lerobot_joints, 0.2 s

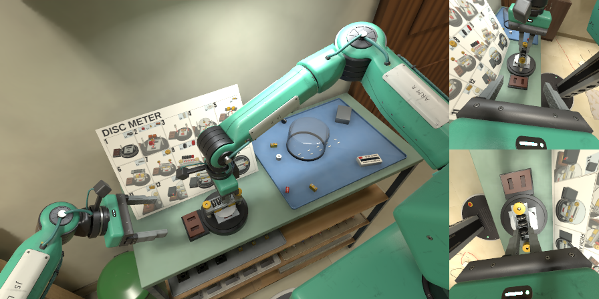R joints 106 4 -107 100 -77 72 6, 471 99 105, 0 0 -100, 100 -8 0, 19. L joints 94 78 -101 112 -38 62 -78, 476 281 158, -6 -82 -57, -100 8 0, 88. Torso joints 600. Base. Camera 109 242 763, 59 -26 -76, -48 -87 -7
{"right_j1.pos": 105.9, "right_j2.pos": 3.9, "right_j3.pos": -107.0, "right_j4.pos": 99.8, "right_j5.pos": -76.6, "right_j6.pos": 71.9, "right_j7.pos": 6.1, "right_grip.pos": 17, "left_j1.pos": 94.0, "left_j2.pos": 78.5, "left_j3.pos": -100.8, "left_j4.pos": 112.3, "left_j5.pos": -37.9, "left_j6.pos": 62.0, "left_j7.pos": -78.4, "left_grip.pos": 80, "t1.pos": 600.0, "forward.pos": 0.0, "left.pos": 0.0, "turn_left.pos": 0.0}

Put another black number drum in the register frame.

{"right_j1.pos": 105.5, "right_j2.pos": 3.7, "right_j3.pos": -107.3, "right_j4.pos": 99.7, "right_j5.pos": -76.9, "right_j6.pos": 71.6, "right_j7.pos": 6.2, "right_grip.pos": 13, "left_j1.pos": 94.0, "left_j2.pos": 78.5, "left_j3.pos": -100.8, "left_j4.pos": 112.3, "left_j5.pos": -37.9, "left_j6.pos": 62.0, "left_j7.pos": -78.5, "left_grip.pos": 80, "t1.pos": 600.0, "forward.pos": 0.0, "left.pos": 0.0, "turn_left.pos": 0.0}
